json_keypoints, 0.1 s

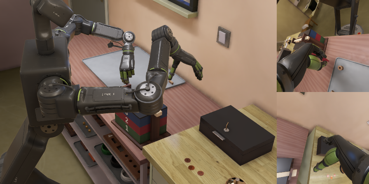R 559 -29 366, 0 0 -100, 100 0 0, 96, tips 15 -12 123, 21 106 124, 4 106 125, -13 107 122, -28 104 102. L 385 376 132, 13 -5 -99, 40 92 0, 7, tips 15 -36 124, 24 -59 125, 6 -57 126, -10 -42 56, -22 -42 51. Base. Camera 123 -1262 1108, 16 83 -54, 98 -19 0
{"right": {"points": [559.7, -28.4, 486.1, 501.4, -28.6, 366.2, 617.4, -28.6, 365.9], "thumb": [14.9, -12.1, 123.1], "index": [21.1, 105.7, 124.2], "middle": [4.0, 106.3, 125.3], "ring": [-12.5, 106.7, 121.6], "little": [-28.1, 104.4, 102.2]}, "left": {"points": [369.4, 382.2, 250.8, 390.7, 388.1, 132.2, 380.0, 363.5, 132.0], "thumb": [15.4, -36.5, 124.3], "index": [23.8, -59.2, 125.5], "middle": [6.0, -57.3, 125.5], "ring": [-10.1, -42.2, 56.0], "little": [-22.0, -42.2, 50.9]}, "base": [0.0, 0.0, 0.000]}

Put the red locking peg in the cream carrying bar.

{"right": {"points": [559.9, -28.3, 485.9, 501.7, -28.5, 366.0, 617.7, -28.5, 365.8], "thumb": [14.9, -12.0, 123.1]}, "left": {"points": [362.5, 348.6, 283.3, 381.5, 351.0, 164.4, 373.8, 332.6, 164.5], "thumb": [15.5, -46.9, 121.1], "index": [22.8, -54.2, 123.9], "middle": [5.8, -52.1, 123.3], "ring": [-10.2, -42.4, 55.8], "little": [-21.7, -42.2, 50.7]}, "base": [0.0, 0.0, 0.001]}
